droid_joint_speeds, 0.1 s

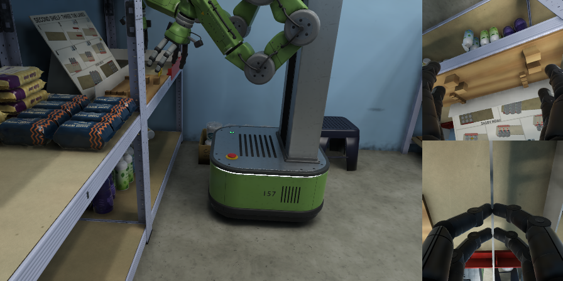R joints 14 23 76 11 125 141 -159, 591 -324 571, 0 1 -100, -1 -100 -1, 0, tips 19 -6 145, 18 6 145, -18 6 146, -18 -6 146. L joints -14 -48 77 111 114 155 13, 389 123 591, 41 -9 -91, 40 91 9, 126, tips 18 74 147, 18 -74 147, -18 -74 147, -18 74 147. Torso joints 264. Base. Camera 173 1316 817, 4 -92 -39, -100 -6 3

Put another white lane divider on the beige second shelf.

[-0.04, 0.13, -0.07, -0.12, -0.09, 0.01, -0.04, 1.00, 0.000, 0.000, 0.000, 0.000, 0.000, 0.000, 0.000, 0.000, 0.000, 0.000, 0.000, 0.000, 0.00, 0.00, 0.00, 0.00, 0.00, 0.00, 0.00, 0.00, 0.000, 0.000, 0.000, 0.000, 0.000, 0.000, 0.000, 0.000, 0.000, 0.000, 0.000, 0.000, 0.000, 0.000, 0.000, 0.00]
